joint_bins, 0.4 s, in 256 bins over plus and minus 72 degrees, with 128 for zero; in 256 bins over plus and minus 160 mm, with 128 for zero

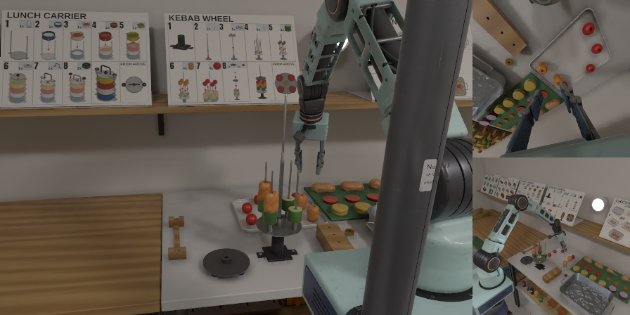R joints -9 40 -14 93 0 29 26, 656 -63 194, 32 -17 -93, 46 89 0, 44. Torso joints 423. Base. Camera -401 375 603, 93 -18 -32, -19 -98 1

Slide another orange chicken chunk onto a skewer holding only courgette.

146 139 143 134 127 106 103 82 128 128 128 128
